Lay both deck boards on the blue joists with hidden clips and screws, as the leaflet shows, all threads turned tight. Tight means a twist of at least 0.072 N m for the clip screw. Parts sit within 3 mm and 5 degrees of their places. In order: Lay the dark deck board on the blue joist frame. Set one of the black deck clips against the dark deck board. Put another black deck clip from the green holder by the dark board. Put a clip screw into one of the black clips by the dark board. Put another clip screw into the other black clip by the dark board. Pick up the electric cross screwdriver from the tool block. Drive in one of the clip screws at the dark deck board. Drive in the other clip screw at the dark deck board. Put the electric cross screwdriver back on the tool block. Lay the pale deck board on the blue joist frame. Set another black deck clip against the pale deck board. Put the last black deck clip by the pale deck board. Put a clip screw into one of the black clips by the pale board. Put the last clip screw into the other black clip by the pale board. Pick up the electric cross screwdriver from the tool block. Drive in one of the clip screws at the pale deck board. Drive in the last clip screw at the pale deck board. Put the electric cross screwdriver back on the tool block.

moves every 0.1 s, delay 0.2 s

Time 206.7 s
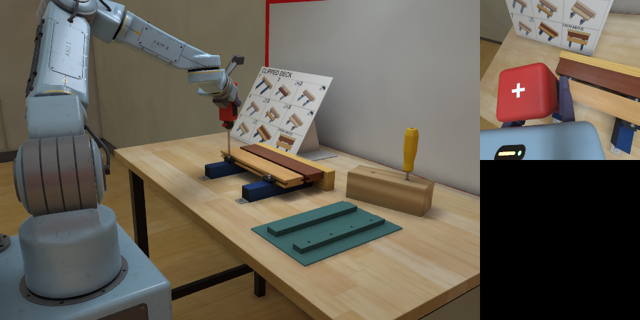C517 R499554557541556572587500451041e411492486

R499506502
hold
hold
R499506502
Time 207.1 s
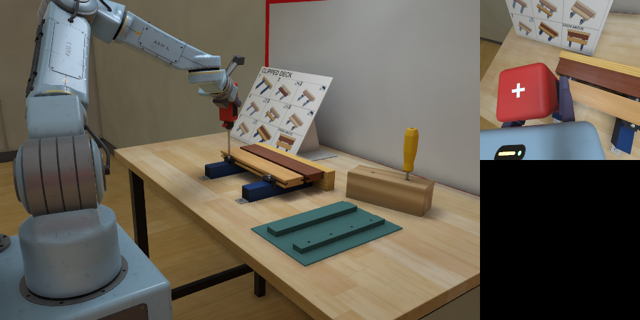C517 R499554557541555573587501451041e411492486

hold
hold
R499506502
hold
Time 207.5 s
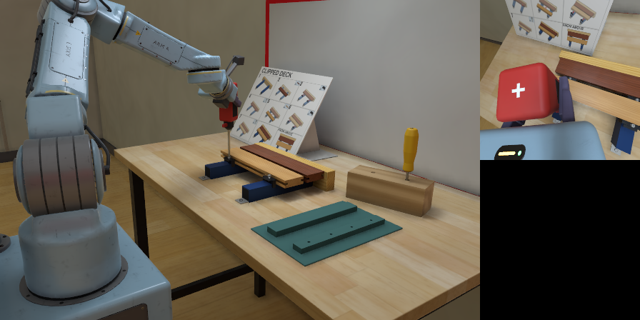C517 R499554557541556572587500451041e411492487

R499507502
hold
hold
hold
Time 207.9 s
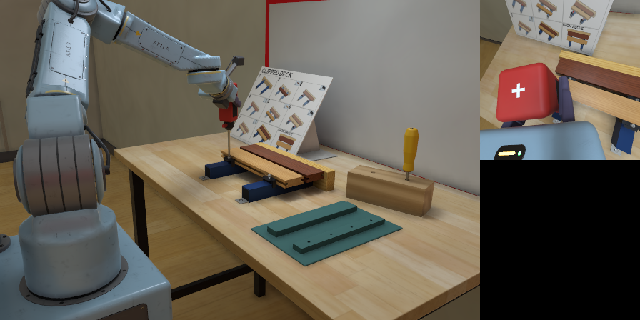C517 R499555557541556572587500451041e411492487

hold
hold
R499505501
hold
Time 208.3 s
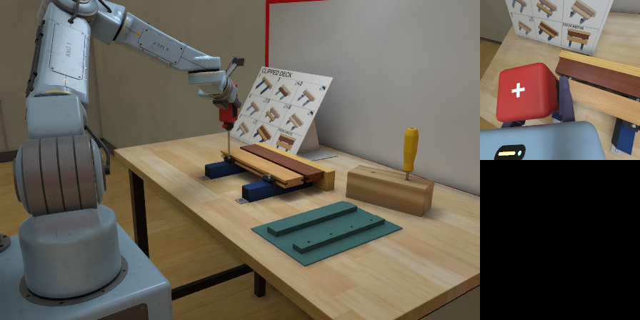C517 R499555557541555573587500451041e411493487

hold
hold
hold
hold
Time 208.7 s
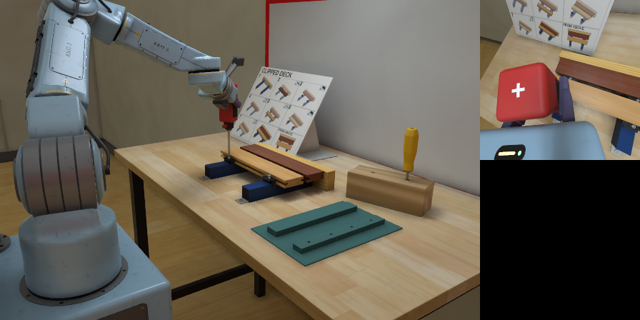C517 R499555557540555573587500451041e411493487

R500505501500501501500
hold
hold
R500506500
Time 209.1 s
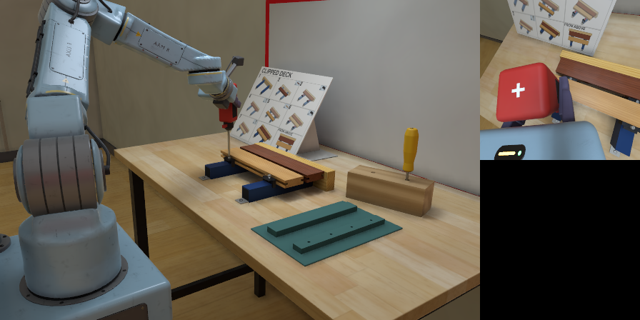C517 R499555557539555573588500453041e411493487

hold
hold
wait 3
R500504501500500501500
R500502502500499501500
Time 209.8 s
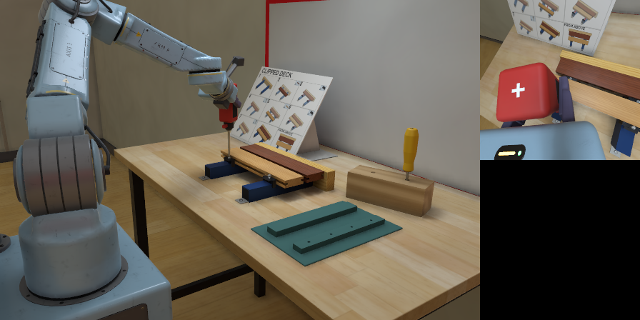C517 R499555557540555573588500452041e411493487

R499499502499498500500
R499496502500498500500e500500500
R500492501
R500489500
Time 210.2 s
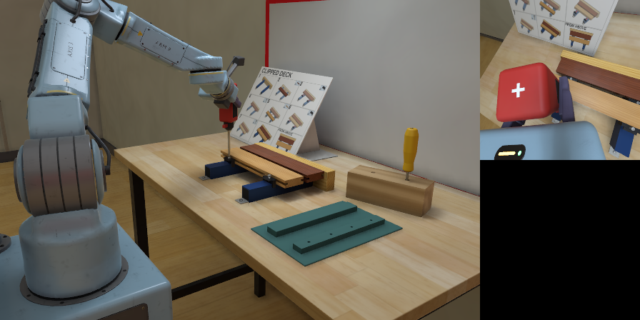C517 R499555557538556574589500454041e412492487

R500493499
hold
hold
R502499495
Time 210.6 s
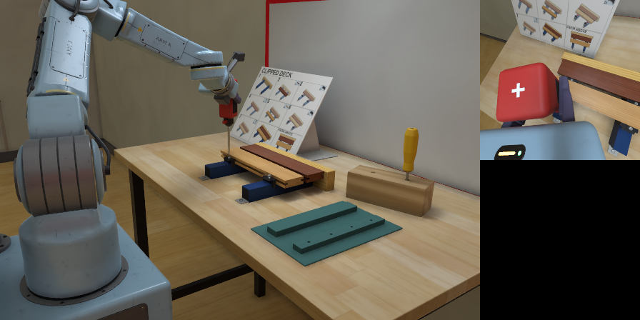C517 R499552557537555574589501455041e412491486

R505498489
R510497479
R514496471
R518495463
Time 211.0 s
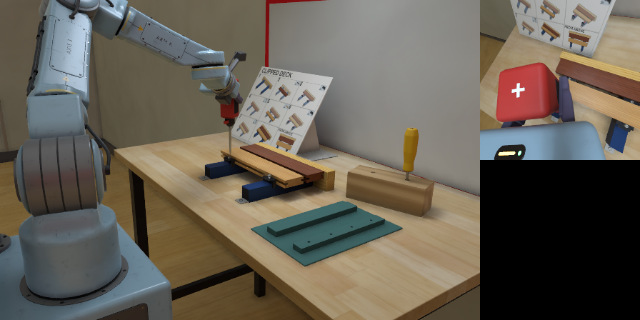C517 R500551554537555574589501455041e413490485

R520495459
R521495458e516487490
R521495457499500500500
R519496461
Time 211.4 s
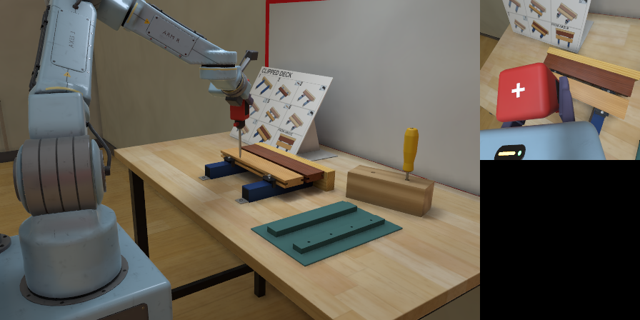C517 R508550538537555574589501455041e418484481

R516496467
R511497477
R507498486
R503499493
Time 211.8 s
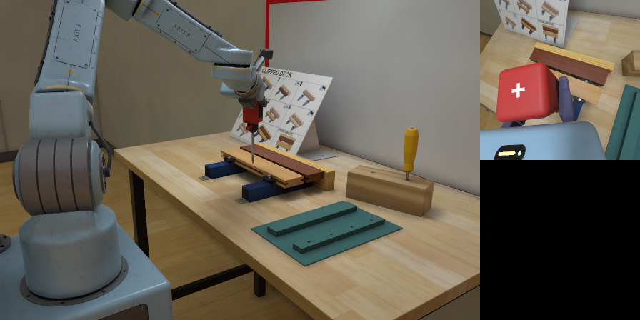C517 R515548523537556574589500455041e425479477

hold
hold
hold
R506501497
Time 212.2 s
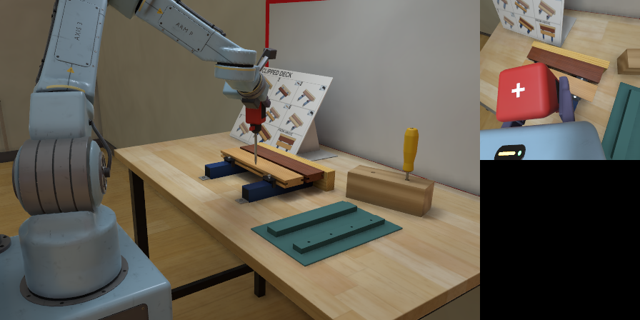C517 R516548519537556574589500455041e427478475

R512502494
R518504491
R520504490e519506506
R514506493
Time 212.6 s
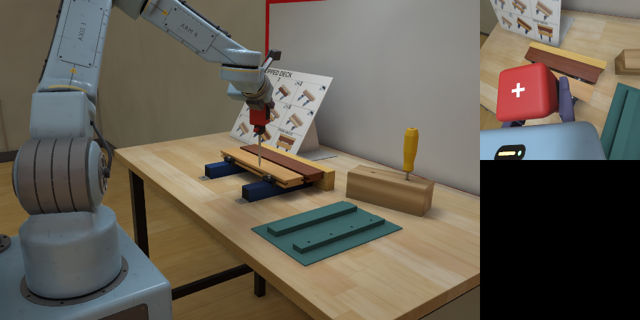C517 R520549518537556574589500455041e429478476

R506507497
R501506498
R501506499
R500506500
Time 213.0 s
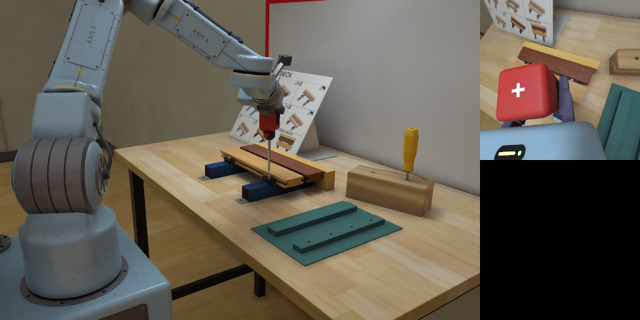C517 R525551515537556574589500455041e435480478

R500505500
R499504499
R500504500
R500505501
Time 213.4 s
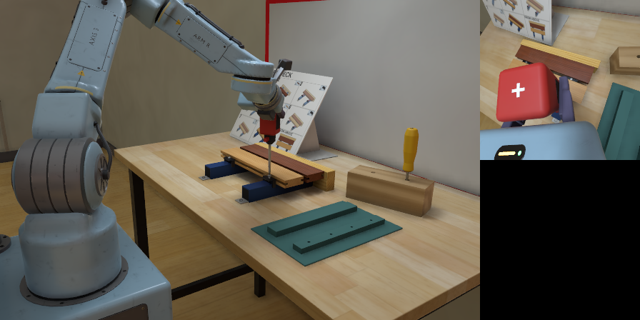C517 R525554515537556574589500455041e436482480

hold
hold
hold
R499505501
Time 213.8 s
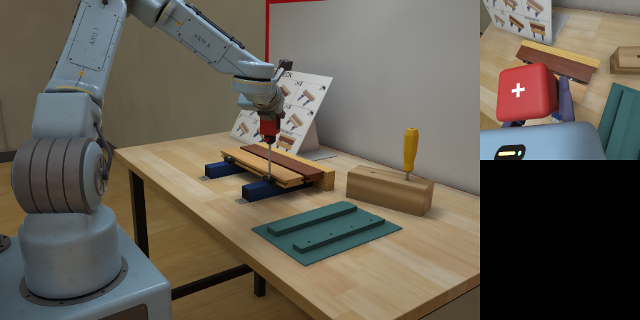C517 R525554515537556574589501455041e437482479

hold
hold
hold
R499505502
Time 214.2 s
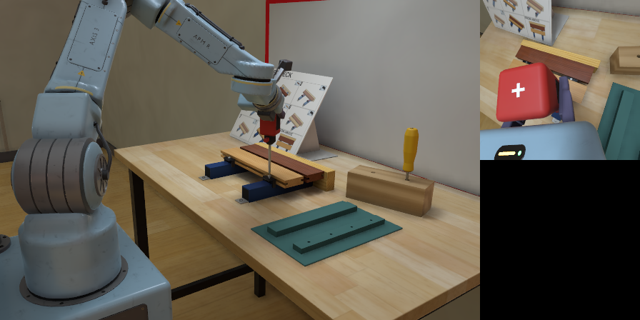C517 R525554515537555574589501455041e437482480

hold
R499506501
hold
hold
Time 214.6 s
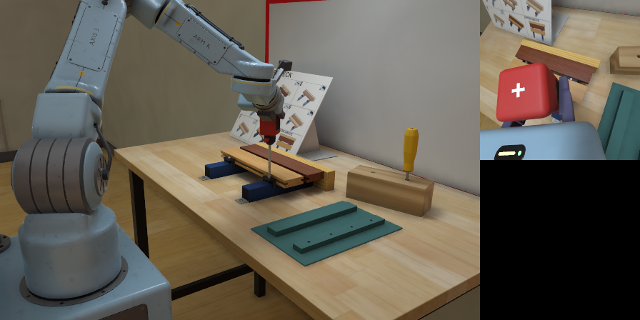C517 R525554515538556574589500455041e437482480

hold
R499506502
hold
hold
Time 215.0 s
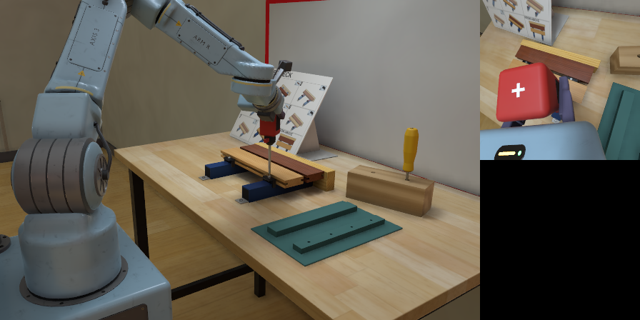C517 R525554515538555574589501455041e437482480

hold
R500506501
hold
R499506502
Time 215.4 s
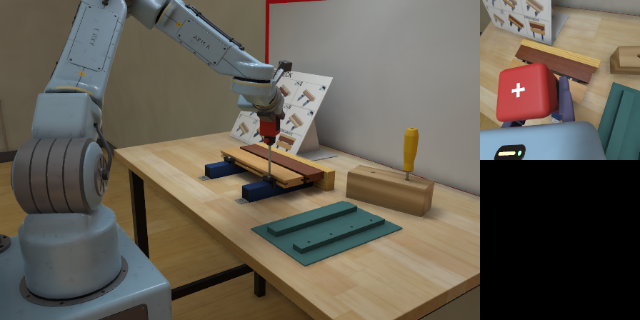C517 R525554515538556574589500455041e437482480

R499506502
hold
hold
R499506502
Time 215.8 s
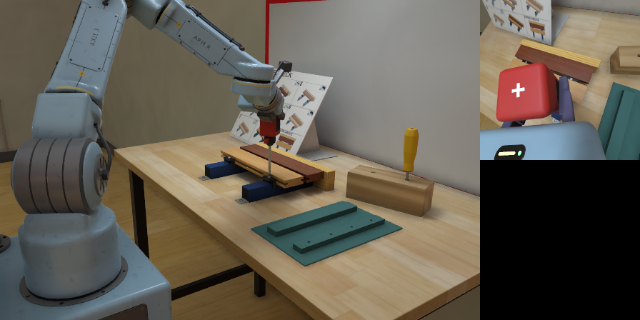C517 R525555515537556574589501455041e437482480

hold
hold
hold
hold
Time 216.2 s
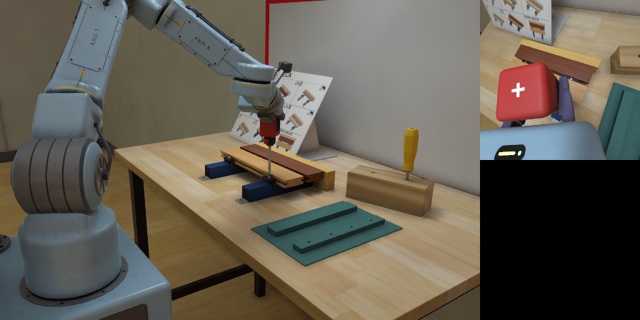C517 R525555515537556574589500455041e437482480

R500506501
hold
hold
hold
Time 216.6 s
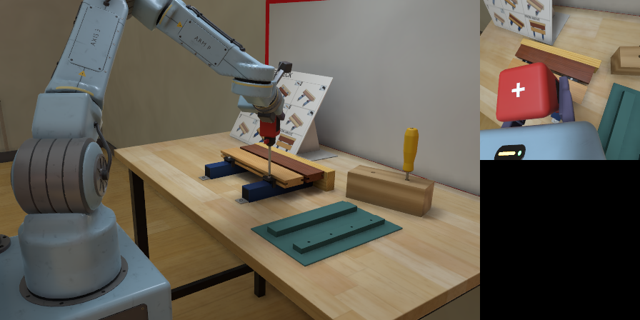C517 R525555515537556575590500456041e437482480

hold
R500507500
hold
hold
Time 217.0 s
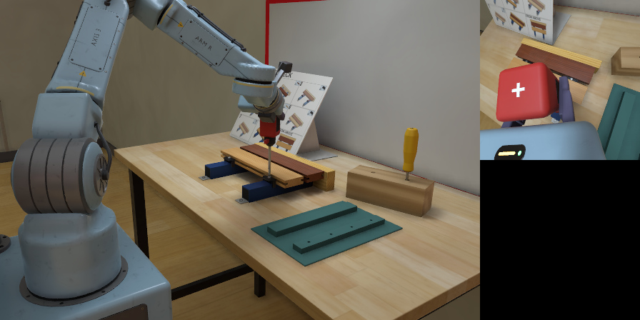C517 R525555515536555575590500456041e438482480

R500505501499501501500
R499503502499499501500
R499500502499498500500
R499496501500498500500
R500492500
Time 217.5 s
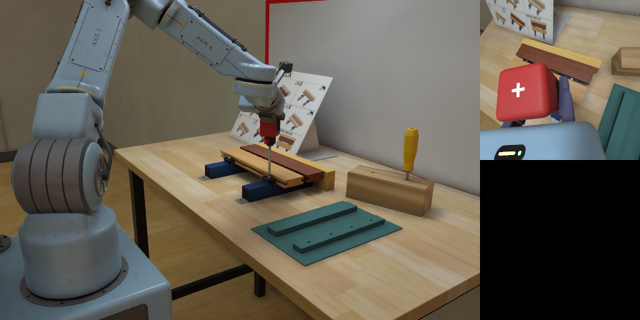C517 R525555515536556575590501457041e438482480

R500489500
hold
R500498500
hold
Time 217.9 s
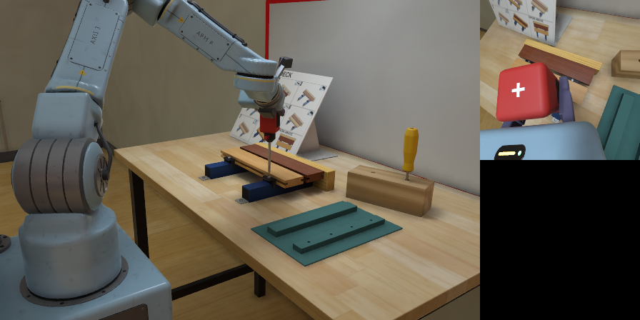C517 R525552516534556576591500459041e438481478

hold
R505496499
R512492499500501500500
R524486498500504500500
R534482499500505500500
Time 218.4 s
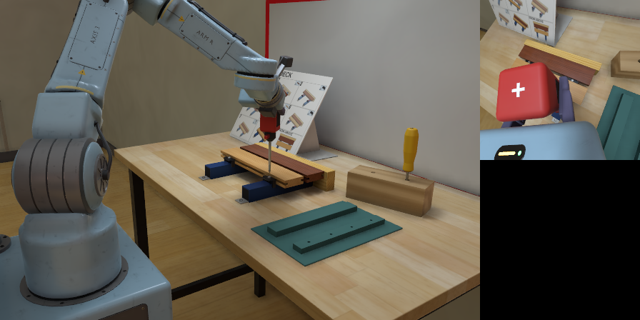C517 R526551516534556576591500459041e438480478

R543481498500506500500e523506503
R548483497500506500500e527510505
R550487498500507500500
R551492498501507500500
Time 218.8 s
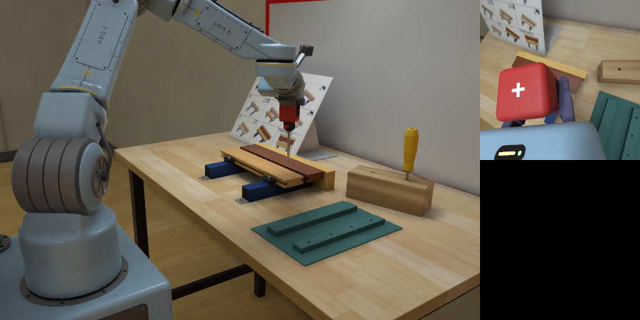C517 R540545515539556573588500452041e445481478

R552496497501507500500
R551501497500506500500
R547505498500506500500
R541509498500505500500
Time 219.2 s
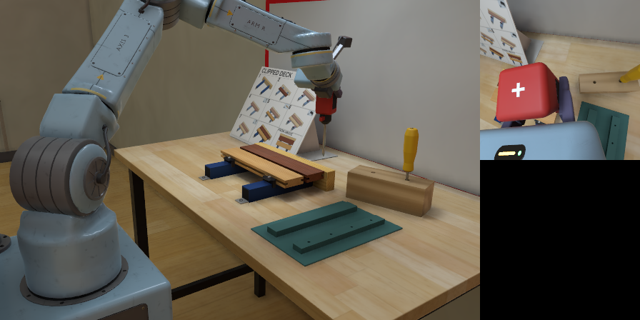C517 R562541514547556569582501443041e460488480

R530508498501504500500
R518505499
R507502500500501500500
hold
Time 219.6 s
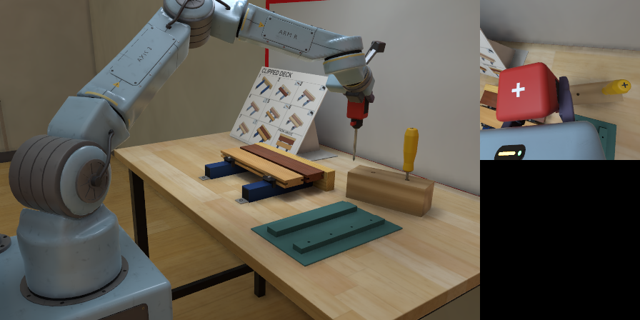C517 R580544513552556565578501437041e474496480

hold
hold
R504500496501500500500e503504501
R508501492e507505499
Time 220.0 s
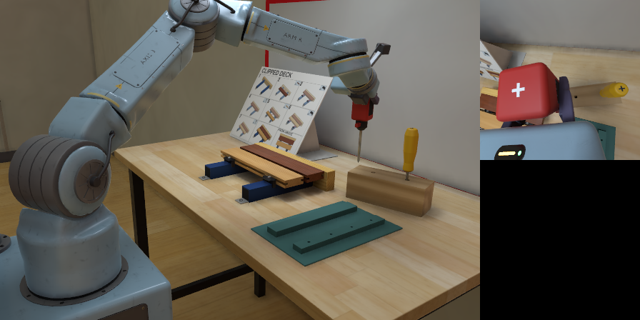C517 R582545513552556564577500437041e476497480

R514502488e513504495
R516503486e516504493
R514505488e514505494
R508506493501500499500e508504497
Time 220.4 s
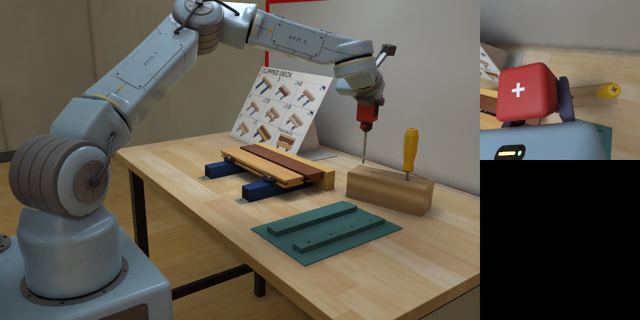C517 R586545510552556565577501437041e479499479

R503507497
R500509499
R500509500
R499507500
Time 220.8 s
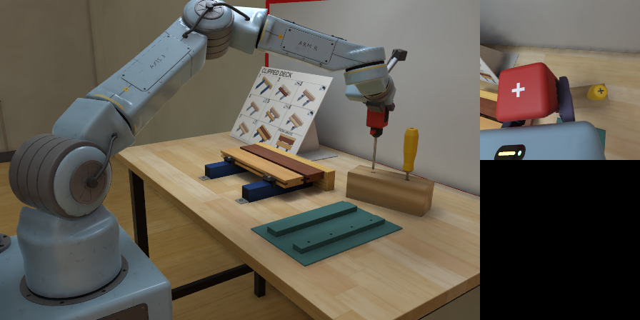C517 R590548506553555565577500437041e483501478

hold
R500501500
hold
hold
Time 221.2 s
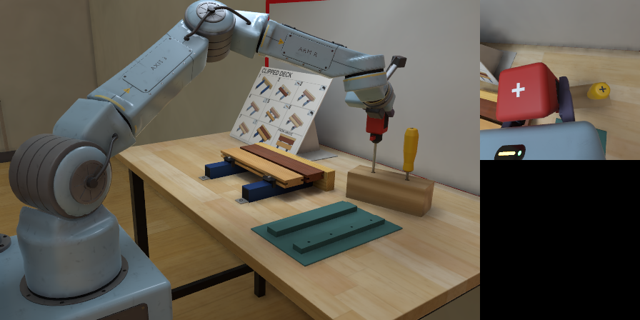C517 R590551506553555565577500437041e484502479

R499504500
R499509500
R500517500
R500522500
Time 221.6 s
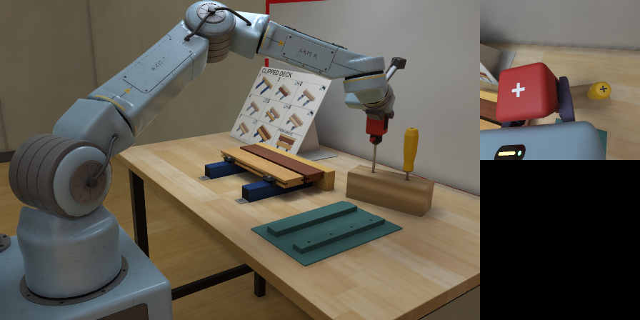C517 R590553506553555565577500437041e484503479

R500522500501500501500
R500518501
R499512500
R499509501
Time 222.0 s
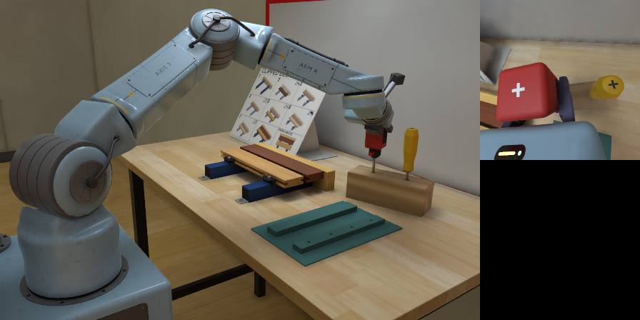C517 R590562506553555565577500437041e485507480

hold
hold
hold
R499500500500500500520
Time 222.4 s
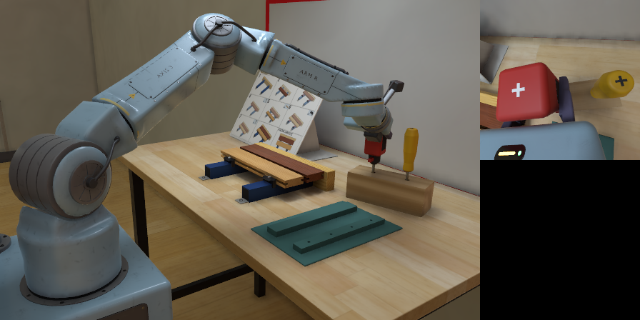C517 R590565506553555565577500437041e486509481

hold
R500500500
hold
hold
hold
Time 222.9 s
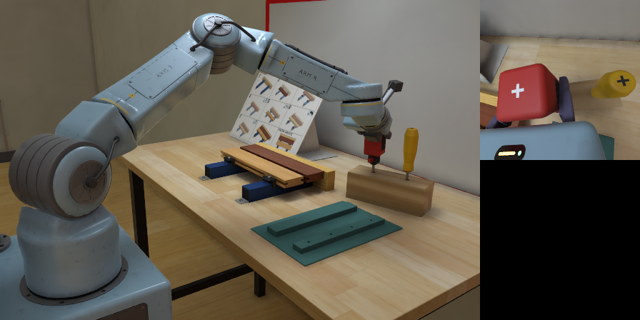C517 R590565506553555565577500437061e486509481

R501499498500500500510
R503499495
R500496489
R491492483
R482487476
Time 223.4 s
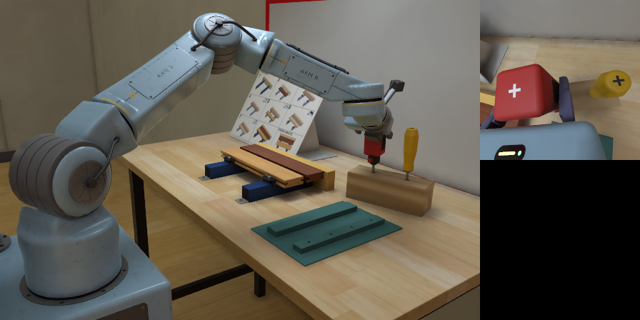C517 R590565505553555565577500437071e487509480

R477484472e485476494
R475483468e483474492
R474482466e483472489
R475482468e485473487
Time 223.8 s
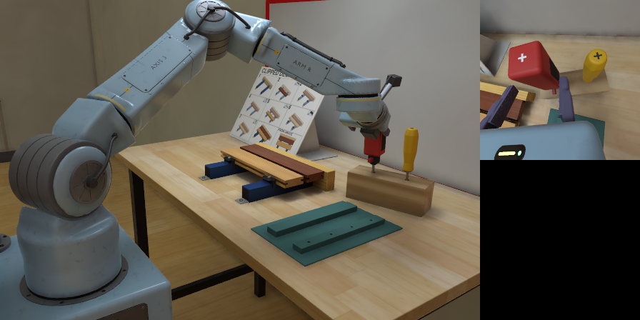C517 R584560496553555565577500437071e482500478

R477484471e486476487
R483488478e489483490
R489493486
R494496492
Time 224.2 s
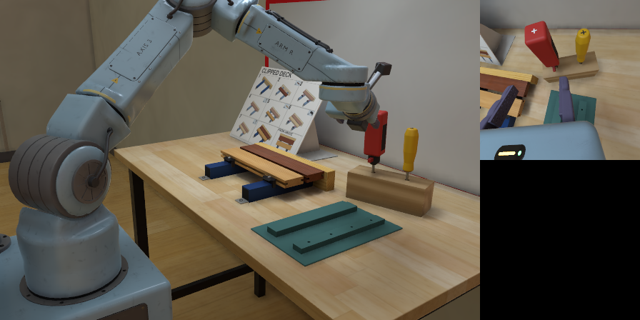C517 R572552482553555565577500437071e475489473

hold
hold
hold
hold
